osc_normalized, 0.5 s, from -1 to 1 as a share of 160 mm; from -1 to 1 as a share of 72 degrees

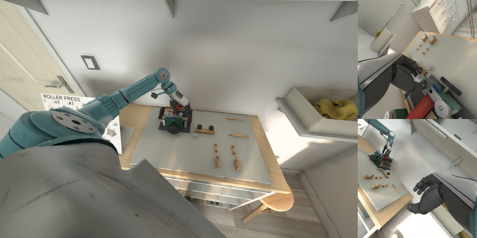R 450 -295 1164, 27 38 -88, 51 72 47, 40, tips 15 19 125, 24 74 126, 6 74 125. L 453 354 1038, 0 1 -100, -38 93 1, 27, tips 15 -26 125, 23 -69 125, 6 -68 125. Base. Head 41 47. Camera 90 53 1502, 52 45 -73, 66 -76 0

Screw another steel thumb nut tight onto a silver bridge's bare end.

[0.000, 0.000, 0.000, 0.000, 0.000, 0.000, 0.17, 0.000, 0.000, 0.000, 0.000, 0.000, 0.000, 0.000, 0.000, 0.000, 0.001, 0.000, 0.004, -0.003, -0.005, 0.654, 0.43, 0.000, 0.000, 0.000, 0.000, 0.000, 0.000, 0.000, 0.000, 0.000, 0.000, 0.000, 0.000, 0.000, 0.000]
